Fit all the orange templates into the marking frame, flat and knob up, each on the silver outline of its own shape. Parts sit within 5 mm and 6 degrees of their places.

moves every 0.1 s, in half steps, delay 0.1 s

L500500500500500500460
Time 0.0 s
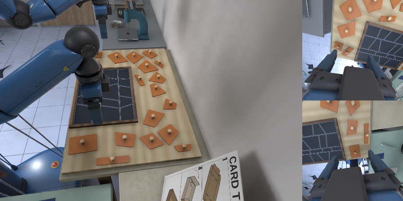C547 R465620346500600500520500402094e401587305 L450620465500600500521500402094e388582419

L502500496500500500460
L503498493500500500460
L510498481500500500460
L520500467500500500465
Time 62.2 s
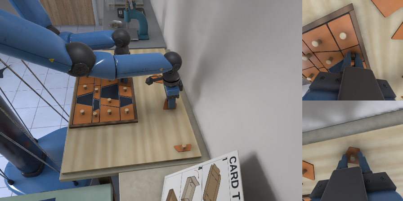C547 R531664394512599502513500401028e453585363 L476663426500600500593500463014e397615438

hold
hold
hold
L500498500
R498488499 L500490500
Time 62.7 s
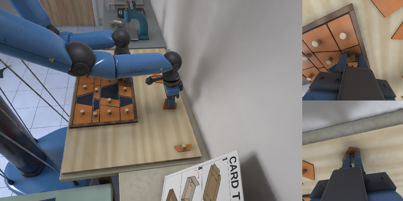C547 R531664394512599502513500401013e453585363 L476663427500600500593500463035e397615438

R498476499 L500480500
R494464500500498500500 L506472500500504500500
R480458500500496500500 L516470504500508500500
R449464502500490500500 L543472512500520500500
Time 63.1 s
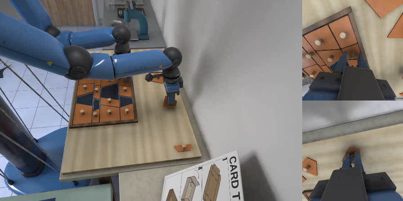C547 R528655394512599502516500401013e449590361 L478657427500600500591500458035e399614438

R419474503500482500500 L568480520500532500500
R393488502500478500500 L588488524500542500500
R377498504499474502500 L601494528500548500500
R372502505499472502500 L607498530500550500500
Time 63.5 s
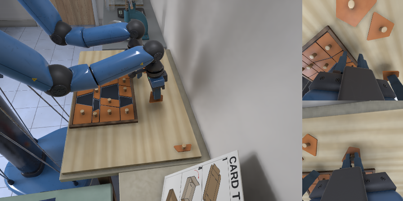C547 R508653395512599504530500405013e429606356 L496655432500600500576500435035e417607439

R378502505499474502500 L600498529501548498500
R396504504499478502500 L585500525501540498500
R419506503499482502500 L566504519501532498500
R445508501500488500500 L545506512501522498500
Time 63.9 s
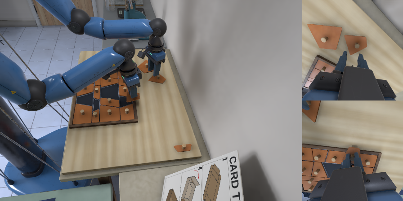C547 R485654395511599506546500411013e412614351 L514655437500600500552500415035e435593440

R470508500500494500500 L526508506501512498500
R487506501 L512506503
L504504500
R497502501 L500500500498500499500
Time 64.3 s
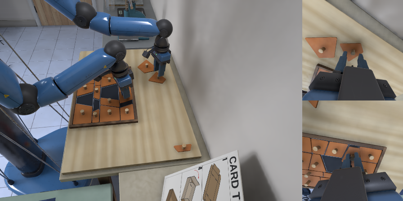C547 R481655396511599506548500412013e409615349 L518657438500600500548500412035e439590440

L498500499
R500500500 L498500499500500500500
hold
hold
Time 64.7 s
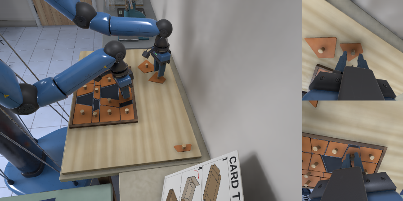C547 R481655396511599506548500412013e409615349 L518657438500600500547500412035e438590440

hold
R500510500500498500500 L500512500
R500522500 L501524498
R500528500 L501528498
R500528500 L500528500
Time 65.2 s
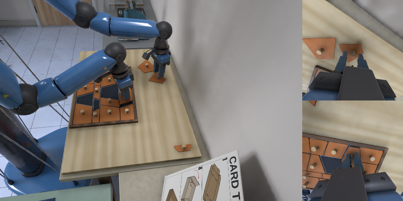C547 R481658396511599506549500413013e409615349 L518660438500600500547500412035e439589440

R500520500 L500522500
R500510500500500500521 L500510500500500500465
R500504500 L500502500
hold
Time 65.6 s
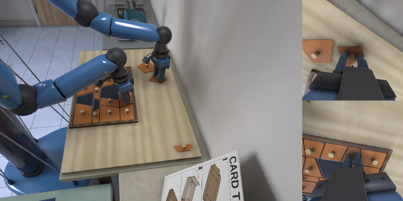C547 R481662396511599506549500413013e408615349 L518664438500600500547500412027e440588440

hold
L500500500
hold
R500498500 L498498499
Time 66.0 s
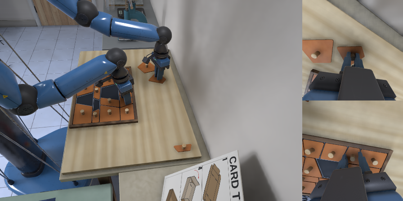C547 R481662396511599506549500413034e408615349 L518664438500600500547500412014e440588440

R499490502 L498488499
R500480500 L498474499500502500500
R504472495500502500500 L493464497500506500500
R512468488500508500500 L481460490500516500500
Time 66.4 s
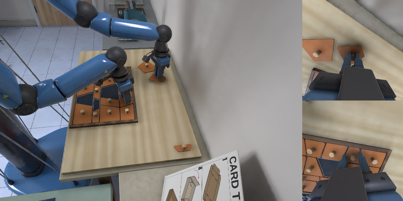C547 R481660396511599506549500413034e409615349 L518661438500600500546500411014e438590440

R533472468500520500500 L454464476500538500500
R554480449499530502500 L425474462500562500500
R567490433498540504500 L402488450502582501500
R578496424499546502500 L388496442501596503500
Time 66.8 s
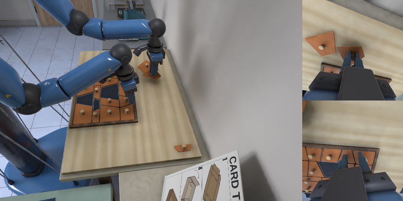C547 R492654385510599503529500404034e416613349 L503653430501600500504500400014e423603437

R583498422499548502500 L380502439501600503500
R583498422499548502500 L380502441499600502500
R583498422499548502500 L380502441499600502500
R583500422499548502500 L382502439501600503500
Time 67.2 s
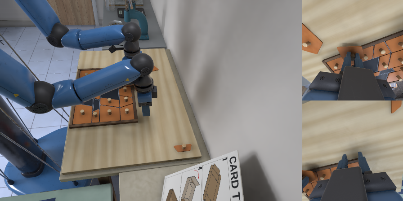C547 R510654368509600500492500400034e429608347 L477653417501600500435500424014e401613435

R583500422499548502500 L382502439501600503500
R583498422499548502500 L381502441499600502500
R579498425500546500500 L385502443499598502500
R574498432500542500500 L393502446499590502500
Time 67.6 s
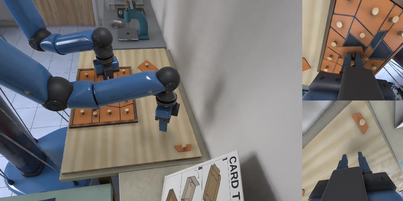C547 R526654353506600497461500408034e445598343 L455654406500600500402500480014e382618437

R561502443500536500500 L410504456499576502500
R549504456500528500500 L430506464499560502500
R531508472500518500500 L454508476499538502500
R520508484501510498500 L475510487499522502500
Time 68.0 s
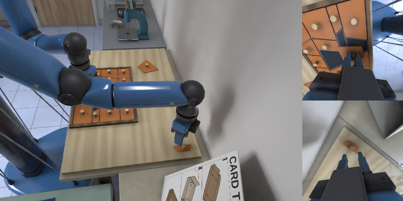C547 R539655340504600496439500421034e457586339 L436655397500600501406500533014e374618441

R507506494 L490506493
R503502499 L494504498500504500500
hold
hold
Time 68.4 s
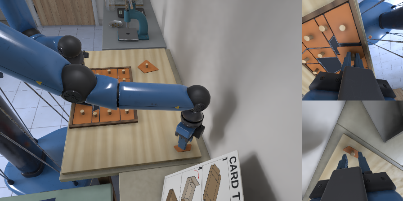C547 R540657340505600497437500422034e458585339 L435656396500600500407499538014e373618442

hold
hold
R500512500499502502500 L500512500500498500500
R499524502 L500524500
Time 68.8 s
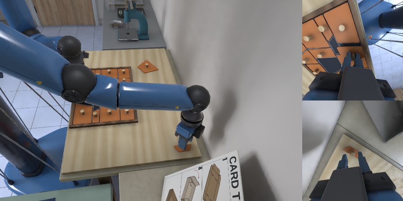C547 R540658340504600496437499423034e459584339 L435658396499600500407499537014e373618442

R499528502 L500530500
R500526500 L500528500
R498520499 L498520499
R498512499500500500466 L498510499500500500521
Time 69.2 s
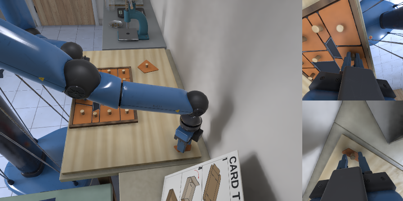C547 R540663340504600496437499422034e461582339 L435663396499600500407499537014e372618443

hold
hold
L498502499500500500500
hold
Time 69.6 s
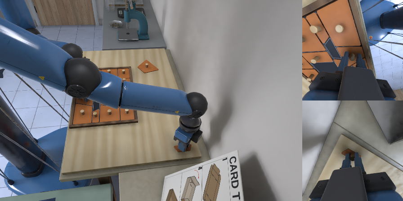C547 R540664340504600496437499423014e461581339 L434663396500600500407499537035e372618443

R500500500
R500498500 L500498500
R500488500 L500490500
R499476502 L502480501
R491464505500496500500 L507472505500494500500
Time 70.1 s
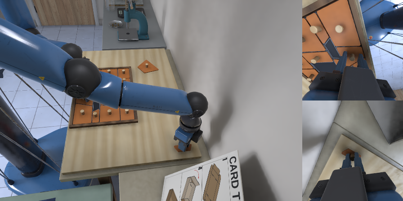C547 R540662340504600496437499423014e460583339 L434662396500600500407499537035e372618443

R480460511500490500500 L513468514500486500500
R456466523500480500500 L532474531500468500500
R432476537500468500500 L550482547500452500500
R407486550500456500500 L566488565500438500500
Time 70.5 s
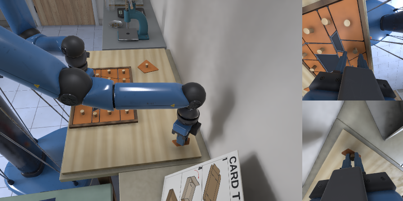C547 R533654343505600497446500416014e448596340 L440656401500600500402500520035e375618441

R387494563499444502500 L583494581500422500500
R374500568499438502500 L592500591503412499500
R370502571501436503500 L596500592503410499500
R368502570501436503500 L596500592501410498500
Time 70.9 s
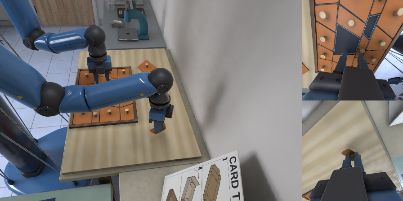C547 R509653357507600499485500401014e425610343 L458655418499600500408499461035e386617439

R369502568499436502500 L596500591501408498500
R369502568499436502500 L596498591503408499500
R368500570501434503500 L596498592502410501500
R373500570501436503500 L595500590501412498500
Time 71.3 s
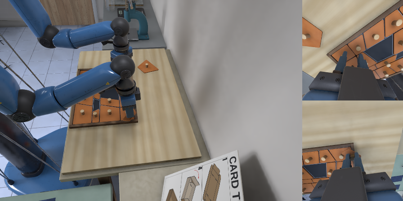C547 R480653372506600501533499406014e403617342 L479655438499600500454499411035e404613442

R379502566501440503500 L592500586501414498500
R393504557501448503500 L579500575503426499500
R413504546501456503500 L566502560503440499500
R438506533501468503500 L546506541501456498500
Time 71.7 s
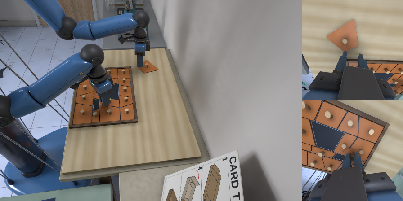C547 R456653386505600503569499427014e391618338 L497655456499600500511500401035e420604448

R463510521502482501500 L527508524501474498500
R480508511502492501500 L513506510501488498500
R492504503 L505502504
L500502500
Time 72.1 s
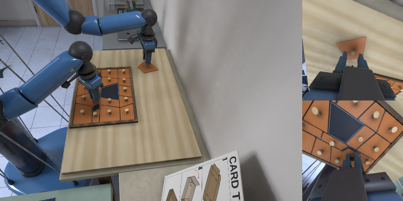C547 R449655390504600505577500436014e389618336 L503657461500600500529500404035e424602450

R500502500
hold
hold
R500500500 L500502500
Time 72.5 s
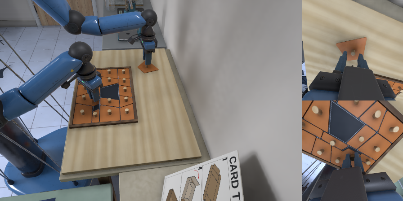C547 R449655390503600505577500436014e389618336 L503657461500600500529500404035e423602450

R499512497500498500500 L501512498
R499524497 L502522496
R499528497 L501528498
R499528497 L500528500
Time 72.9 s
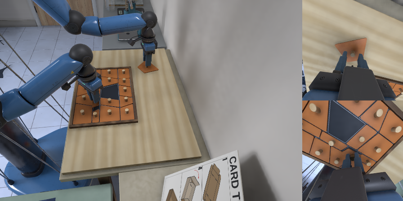C547 R449659389503600505578501437014e388618335 L503660460500600500529500404035e424602449

R500520500 L500522500
R500512500500500500521 L500512500500500500465
hold
hold
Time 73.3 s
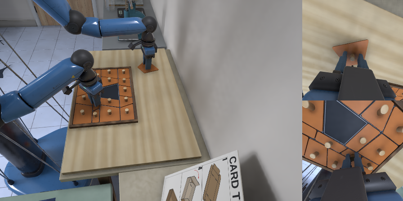C547 R449663389503600505578501437014e387618335 L503665460500600500529500404035e424602449

hold
hold
hold
L498498499
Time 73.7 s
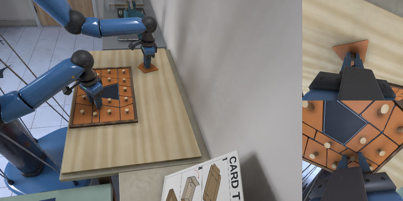C547 R449663389503600505577501437035e387618335 L503665460500600500529500404014e424602449

R500490500 L498488499
R500480500 L499474497
R505470493501502498500 L494462493500502500500
R512464481501508498500 L487458484500504500500
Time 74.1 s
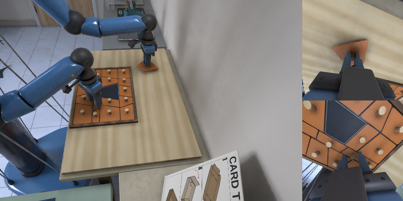C547 R449659388504600505577500436035e388618335 L502660460500600500528500404014e423603449

R528460453503518497500 L468464458500512500500
R546460426505528493500 L446474434499520502500
R561464402507536490500 L424486412499526502500
R569470388507540488500 L417494398500530500500
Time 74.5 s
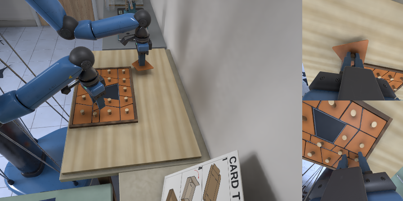C547 R461650371511599508560500420035e386618334 L489654444501600500512500401014e413609444

R574472381507542488500 L412500394500532500500
R576470382505542487500 L414502396499532502500
R573470388504542486500 L416502400499532502500
R570474395504540486500 L422502406499530502500
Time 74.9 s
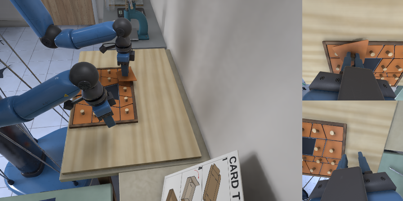C547 R476643346522597508533500406035e389618336 L471653422501600500488500401014e396615438

R558480409502534490500 L434504420499524502500
R545482430499526491500 L448506437499518502500
R530488454499516493500 L465508459499512502500
R517494475500510496500 L479508478497508501500
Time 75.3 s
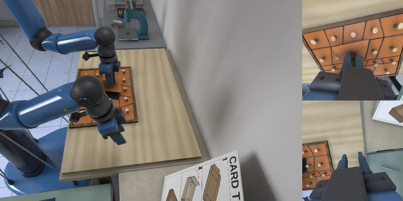C547 R485640333528596505517500402035e396618335 L461655410500600501477501403014e389617436

R508496490 L491506490
L499504497
hold
hold
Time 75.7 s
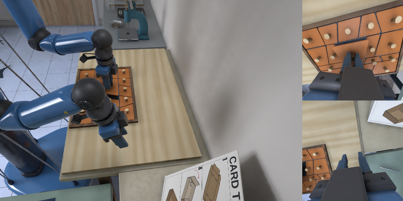C547 R486640331529595504515500401035e396618335 L460656409500600499475499403014e388617436

hold
L500510500
L500524500
R500500500 L500530500
L500528500501498498500
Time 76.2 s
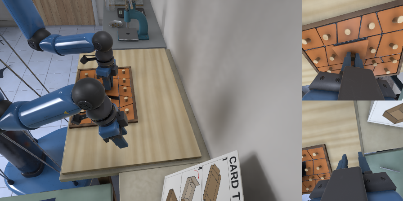C547 R486640331529595504515500401035e396618335 L460659409500600499476499403014e387617437

L498520499
L498512499500500500521
hold
hold
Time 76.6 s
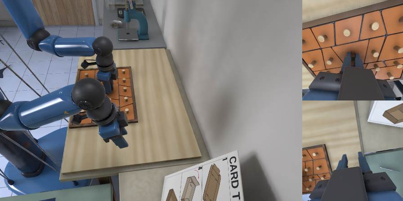C547 R486640331529595504515500401035e396618335 L460663409500600500476500403014e386617437

hold
hold
hold
L500498500
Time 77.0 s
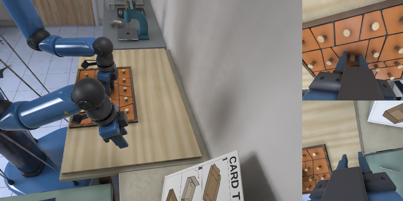C547 R486640331529595504515500401035e396618335 L460663409500600500476500403035e386617437

L500490500
L499480502
L501470509
L500464520499496497500
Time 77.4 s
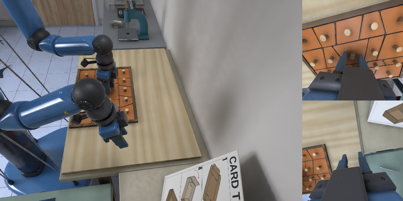C547 R486640331529595504515500401035e396618335 L461658410500600500476500403035e387617437

L502462551499490493500
L503462586498486488500
L505464611499482487500
L505468626500478485500
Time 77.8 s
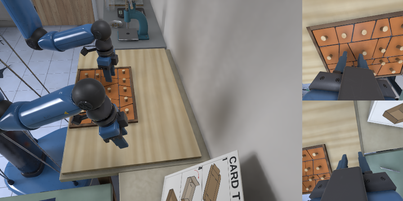C547 R486640331529595505515500401035e396618335 L461651427508600498486500401035e382618441

L507470633499476482500
L507470633501476481500
L508470629503478482500
L507474622503480484500
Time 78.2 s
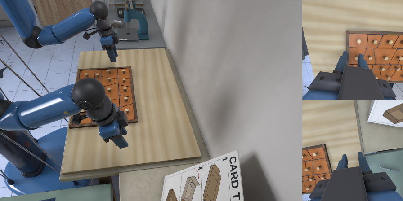C547 R486640331529595505515500401035e396618335 L463644455521598500503500400035e378618443

L505478602504482486500
L503482580504486491500
L504488552503490493500
L503494529
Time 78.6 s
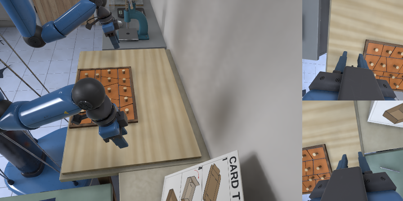C547 R486640331529595504515500401035e396618335 L464641473529596504514500401035e379618445

L501496513
hold
hold
hold
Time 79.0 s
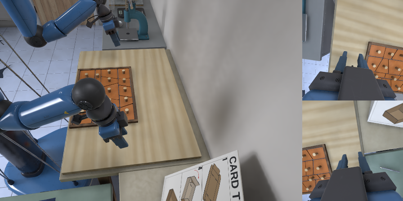C547 R486640331529595504515500401035e396618335 L464640475529596505514500401035e380618445

hold
hold
hold
hold
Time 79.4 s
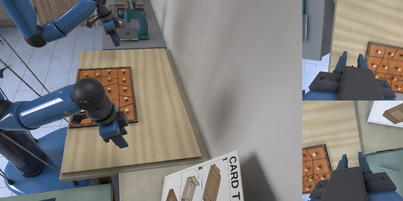C547 R486640331529595504515500401035e396618335 L464640475529596505514500401035e380618445

hold
hold
hold
hold
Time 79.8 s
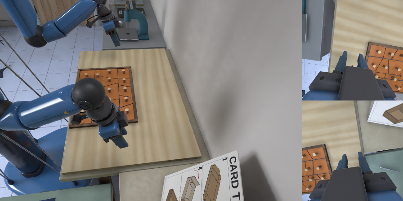C547 R486640331529595504515500401035e396618335 L464640475529596505514500401035e380618445

done
